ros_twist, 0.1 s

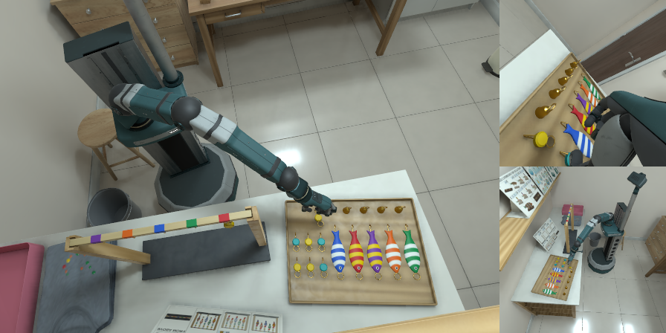R 649 499 892, 24 -10 -97, 53 85 4, 25, tips 16 19 106, 16 75 108, 6 43 74. Base. Camera 830 275 1908, -41 5 -91, 35 93 -10

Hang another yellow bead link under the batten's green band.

twist: {linear: {x: 0.009, y: 0.041, z: -0.108}, angular: {x: -0.04, y: 0.15, z: -0.03}}
gripper: {position: 0.025}
thumb: {thumb_x: 0.000, thumb_y: 0.000, thumb_z: 0.000}
index: {index_x: 0.000, index_y: 0.000, index_z: 0.000}
middle: {middle_x: 0.000, middle_y: 0.000, middle_z: 0.000}
cmd_vel: {linear: {x: 0.000, y: 0.000}, angular: {z: 0.00}}
